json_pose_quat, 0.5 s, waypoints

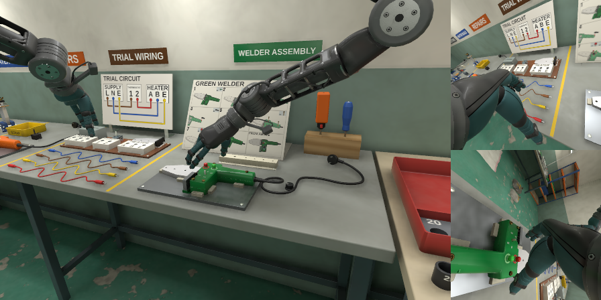R 176 -23 86, 46 29 -84, -51 86 2, 96, tips 15 -12 123, 23 105 124, 6 107 126, -10 40 66. L 223 300 195, 5 -14 -99, -97 -25 -1, 96, tips 15 12 123, 21 -106 124, 4 -106 125, -13 -107 122. Base. Camera -571 6 399, 93 -10 -36, -13 -99 -4
{"right": {"position": [0.176, -0.023, 0.086], "rotation": [0.273, -0.251, 0.925, 0.083], "gripper": 0.096, "thumb": [0.015, -0.012, 0.123], "index": [0.023, 0.105, 0.124], "middle": [0.006, 0.107, 0.126], "ring": [-0.010, 0.040, 0.066]}, "left": {"position": [0.223, 0.300, 0.195], "rotation": [0.042, 0.787, -0.612, 0.063], "gripper": 0.096, "thumb": [0.015, 0.012, 0.123], "index": [0.021, -0.106, 0.124], "middle": [0.004, -0.106, 0.125], "ring": [-0.013, -0.107, 0.122]}, "base": [0.000, 0.000, 0.000]}

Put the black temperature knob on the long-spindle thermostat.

{"right": {"position": [0.163, -0.037, 0.102], "rotation": [0.266, -0.120, 0.954, 0.073], "gripper": 0.056, "thumb": [0.015, 0.012, 0.124], "index": [0.024, 0.079, 0.125], "middle": [0.006, 0.083, 0.125]}}
